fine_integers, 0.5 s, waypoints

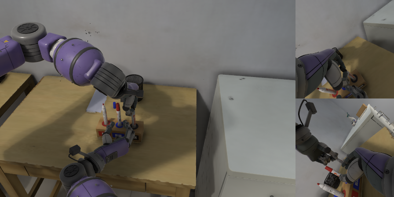R 523 97 840, 55 84 0, 84 -54 -5, 25, tips 15 27 124, 23 67 125, 7 67 125, -10 40 66. L 581 102 873, 3 -3 -100, -74 -67 -1, 3, tips 18 -33 107, 19 -57 109, 6 -45 62, -11 -44 55. Base. Camera 280 -439 1428, 43 64 -63, 83 -56 0
52340,9732,83972,-16270,-8279,-15867,2492,1512,2687,12419,2322,6680,12495,672,6679,12522,-1034,3990,6572,58064,10178,87282,28602,-12744,658,292,1818,-3302,10708,1881,-5718,10888,624,-4469,6240,-1075,-4367,5535,0,0,0

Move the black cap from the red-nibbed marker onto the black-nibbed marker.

52346,9737,83968,-16270,-8278,-15866,2516,1536,2675,12400,2326,6685,12493,671,6686,12483,-1033,4004,6505,58073,10185,87255,28606,-12742,658,1504,1710,-2488,10705,1790,-6787,10789,624,-4369,6840,-975,-4167,6035,3,-11,0
